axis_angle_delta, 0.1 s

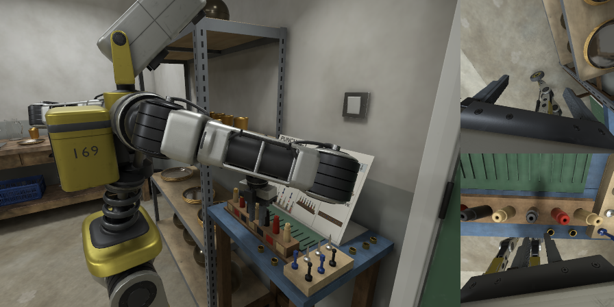R 346 -142 81, 0 0 -100, 20 -98 0, 28. L 120 471 144, 0 0 -100, 78 -63 0, 110. Base. Camera -79 -628 482, 54 80 -28, 83 -56 -2

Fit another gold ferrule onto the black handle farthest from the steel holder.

right position: -1.2 -3.2 -2.5; rotation: -0.92 0.37 -0.10 0.1
left position: 0.0 0.0 0.0
base: 0.0 0.0 0.0
